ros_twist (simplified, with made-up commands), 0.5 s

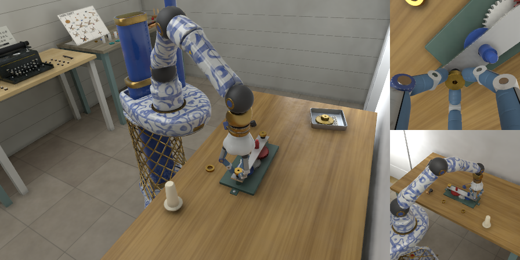R 583 -77 910, 0 0 -100, 77 64 0, 21, tips 0 -18 145, 17 9 145, -16 9 145. Base. Camera 1027 -524 1504, -68 46 -57, 60 79 -8

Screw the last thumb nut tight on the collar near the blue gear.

twist: {linear: {x: 0.000, y: 0.000, z: 0.001}, angular: {x: 0.00, y: 0.00, z: -2.19}}
gripper: {position: 0.006}
thumb: {thumb_x: 0.000, thumb_y: 0.002, thumb_z: -0.002}
index: {index_x: 0.000, index_y: 0.000, index_z: 0.000}
middle: {middle_x: 0.000, middle_y: 0.000, middle_z: 0.000}
cmd_vel: {linear: {x: 0.000, y: 0.000}, angular: {z: 0.000}}
